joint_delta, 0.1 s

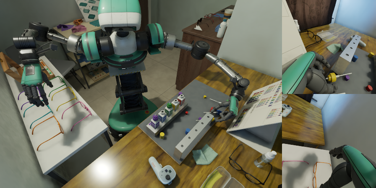R joints 56 119 -20 119 110 -63 19, 443 -398 277, 0 0 -100, 100 0 0, 96, tips 15 -12 123, 21 106 124, 4 106 125, -13 107 122, -28 104 102. L joints 81 65 -72 54 144 -65 -24, 612 398 54, -13 -74 -66, -99 17 0, 31, tips 15 -15 125, 15 -78 126, 6 -44 74, -10 -41 65, -21 -39 59. Torso joints 135. Base. Camera 987 -66 706, -70 12 -70, 22 97 -5

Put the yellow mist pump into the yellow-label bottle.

R501500500500500500500500 L478496504510506520489494t500496500i500505500m500500500r500500500l500500500 B500500500
